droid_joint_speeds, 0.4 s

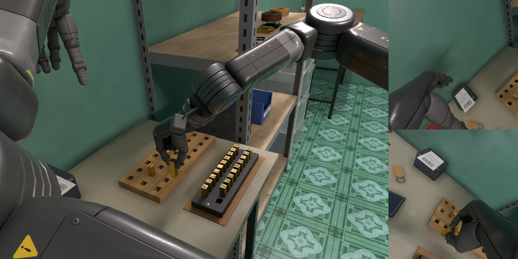R joints 114 19 -103 101 64 -68 79, 536 16 891, 1 0 -100, 98 21 1, 2, tips 15 34 124, 17 57 125, 7 44 65, -10 41 58, -21 40 52. L joints 116 27 -67 72 69 -97 40, 620 162 1133, 0 0 -100, -100 0 0, 96, tips 15 12 123, 21 -106 124, 4 -106 125, -13 -107 122, -28 -104 102. Torso joints 191. Base. Camera 139 345 1283, 60 -61 -51, -73 -68 -5

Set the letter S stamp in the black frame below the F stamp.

[0.10, 0.29, 0.00, 0.81, -0.13, -0.26, 0.48, 1.00, 0.000, 0.000, 0.000, 0.000, 0.000, 0.000, 0.000, 0.003, -0.004, -0.002, 0.002, -0.002, 0.000, 0.000, 0.000, 0.00, 0.00, 0.00, -0.01, 0.00, 0.00, 0.00, 0.00, 0.000, 0.000, 0.000, 0.000, 0.000, 0.000, 0.000, 0.000, 0.000, 0.000, 0.000, 0.000, 0.000, 0.000, 0.000, -0.001, 0.000, 0.000, 0.000]
